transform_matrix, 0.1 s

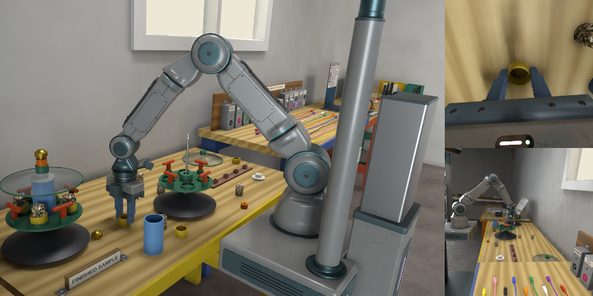R 511 228 26, 0 0 -100, -100 -5 0, 36. Base. Camera -296 884 570, 56 -78 -29, -80 -60 7
matrix: 0.051 -0.999 0.003 0.511 -0.999 -0.051 0.003 0.228 -0.002 -0.003 -1.000 0.026; gripper: 0.036
base: 0.000 0.000 0.000

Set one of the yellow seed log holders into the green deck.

matrix: 0.051 -0.999 0.004 0.514 -0.999 -0.051 0.004 0.222 -0.003 -0.004 -1.000 0.061; gripper: 0.032
